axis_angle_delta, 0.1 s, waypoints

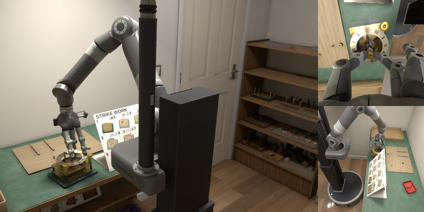R 481 190 156, -6 0 -100, -100 5 6, 12, tips 0 -20 176, 30 95 176, 0 16 178, -30 95 176. Base. Camera -746 699 842, 71 -61 -35, -65 -76 3

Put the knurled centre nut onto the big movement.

position: 0.1 -0.2 -1.1; rotation: 0.13 0.17 -0.98 0.8; gripper: 0.0; thumb: 0.0 0.8 -0.3; index: 0.0 0.1 -0.1; middle: 0.0 -1.0 -0.4; ring: 0.0 0.0 0.0
base: 0.0 0.0 0.1
